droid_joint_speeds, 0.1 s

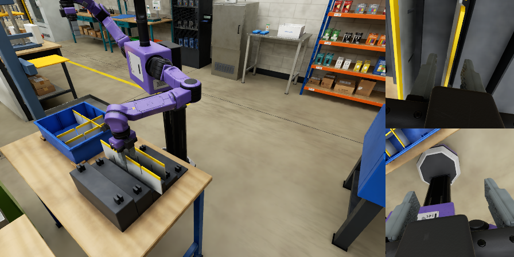R joints 160 39 64 90 20 -146 107, 379 -193 545, 0 0 -100, 0 -100 0, 94. L joints 112 94 67 96 -57 -109 146, 414 553 163, -1 0 -100, 95 32 -1, 36. Torso joints 770. Base. Camera 547 1238 763, -46 -68 -57, -83 56 -1

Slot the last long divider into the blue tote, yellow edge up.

[0.00, 0.00, 0.00, 0.00, 0.00, 0.00, 0.00, 0.00, -0.02, 0.00, -0.03, 0.00, -0.04, 0.08, -0.04, 0.61, 0.000, 0.000, 0.000, 0.00]
